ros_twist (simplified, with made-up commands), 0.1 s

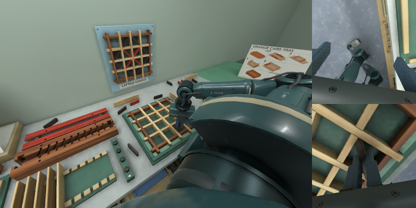R 251 -447 46, 0 0 -100, -88 -48 0, 9. L 308 387 147, 0 0 -100, 72 -69 0, 110. Base. Head -50 38. Camera 84 -66 495, 51 -60 -62, -77 -64 0

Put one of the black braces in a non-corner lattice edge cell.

right_twist: {linear: {x: -0.002, y: 0.000, z: -0.064}, angular: {x: 0.00, y: 0.00, z: 0.00}}
right_gripper: {position: 0.000}
left_twist: {linear: {x: 0.000, y: 0.000, z: 0.000}, angular: {x: 0.00, y: 0.00, z: 0.00}}
left_gripper: {position: 0.110}
cmd_vel: {linear: {x: 0.000, y: 0.000}, angular: {z: 0.00}}
head: {pan: 0.00, tilt: 0.00}
